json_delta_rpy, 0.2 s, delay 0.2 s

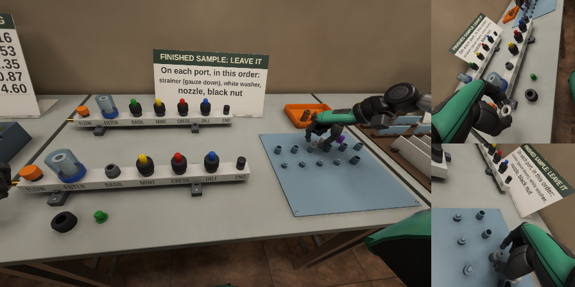R 420 -488 46, 0 1 -100, 88 48 0, 13, tips 15 27 124, 15 67 126, 6 43 74, -10 40 66, -22 39 60. L 415 296 116, 0 -1 -100, -54 84 -1, 18, tips 15 -29 124, 24 -63 126, 6 -63 125, -10 -42 57, -22 -41 52. Base. Head -19 36. Camera 150 -29 408, 67 -26 -69, -32 -95 5

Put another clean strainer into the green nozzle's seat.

{"right": {"grip": 0.06, "thumb": {"thumb_x": -0.8, "thumb_y": 5.3, "thumb_z": -0.2}, "index": {"index_x": 0.1, "index_y": -5.8, "index_z": 0.0}}, "left": {"grip": 0.04}}
